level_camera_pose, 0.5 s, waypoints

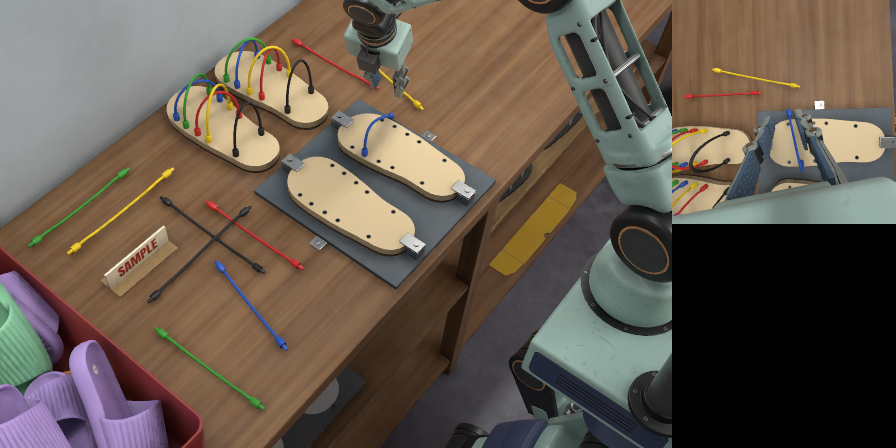R 96 1067 1111, 15 93 32, 89 2 -45, 36. Base. Camera 1191, 0 80 60, 100 0 0
R524767528515593532589502455036 B500500500

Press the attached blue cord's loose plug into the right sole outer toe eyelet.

R525772530515593533593499463036
